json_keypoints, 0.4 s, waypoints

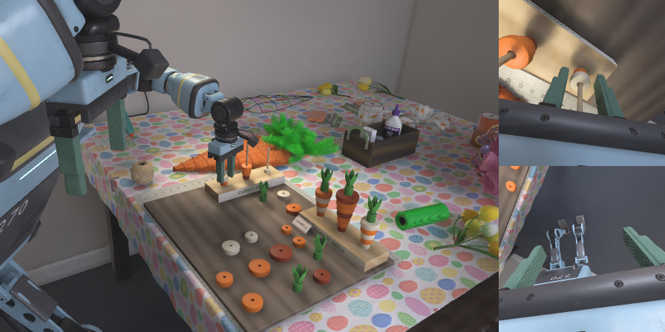R 377 -209 455, 0 0 -100, 0 -100 0, 110. L 428 463 79, 0 -1 -100, -48 -88 1, 37. Base. Camera 610 -663 704, -9 88 -46, 99 12 5
{"right": {"points": [377.7, -209.3, 574.7, 377.2, -144.2, 454.8, 377.4, -274.2, 454.7]}, "left": {"points": [427.6, 463.6, 198.6, 414.0, 437.7, 78.8, 441.3, 488.1, 78.5]}, "base": [0.0, 0.0, 0.000]}

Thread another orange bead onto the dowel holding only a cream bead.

{"right": {"points": [378.2, -209.7, 574.5, 377.7, -144.6, 454.6, 377.9, -274.6, 454.5]}, "left": {"points": [541.0, 370.0, 206.5, 526.4, 342.5, 86.6, 555.6, 396.4, 86.3]}, "base": [0.0, -0.1, 0.000]}
